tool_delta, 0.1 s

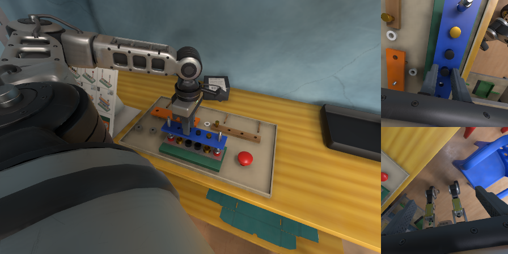R 337 177 57, 0 100 0, 60 0 -80, 110. L -6 388 391, 0 100 0, -39 0 -92, 25. Base. Head 53 45. Camera 508, 0 70 71, 100 0 0

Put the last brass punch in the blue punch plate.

R500500500 L500497479500500500500 B500500500
